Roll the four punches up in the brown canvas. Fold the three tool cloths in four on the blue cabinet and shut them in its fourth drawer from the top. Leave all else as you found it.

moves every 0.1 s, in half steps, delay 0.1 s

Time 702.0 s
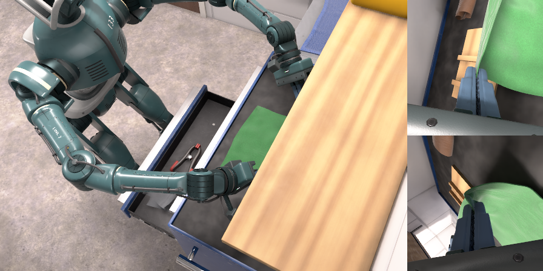C559 R515738358577555533442581498002e399712353 L543735402527558423441573534002e488712507

R490486506497498499500 L488488507
R483482510493494500500 L481484511501500502500
R478480513489492502500 L476484514502500503500
R473480513489490504500 L472486516502500503500
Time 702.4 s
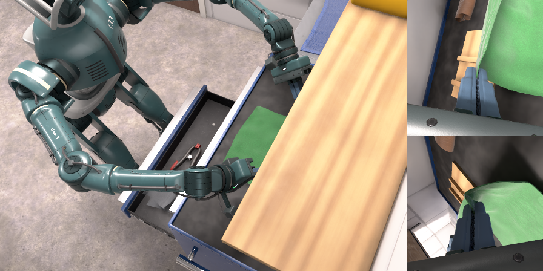C559 R513735360576556533442581494002e396709351 L540732404527559424440572534002e488710511

R472482516487490505500 L471488517502500503500
R471490517486490504500 L471494517503500505500
R471496517488488503500e476480491 L471498517e502488524
R469502518489488504500 L470504515504500502500
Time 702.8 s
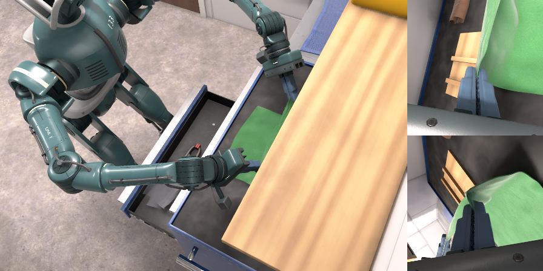C559 R506732363571562533441578481002e391705349 L534730408525561425438570536002e488708517

R469502518489488504500 L470508515504500502500
R471506517486488504500 L471510517502500503500
R471508517486488504500 L471512517502500503500
R471510517489486504500 L471516517505500504500
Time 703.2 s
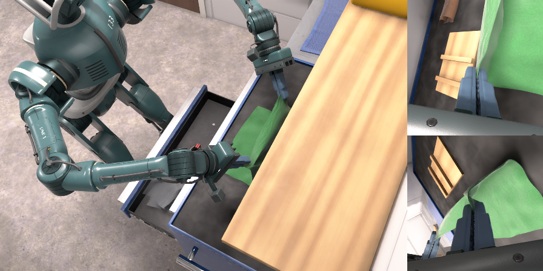C559 R500733367567567532441574468002e387702347 L527732411524563426436568537002e488708523

R472512516489486504500 L471518514505500504500
R476516514489488504500 L476520514505498504500
R478518513489486504500 L478524513504498507500
R478522513490486503500 L478526513504500507500
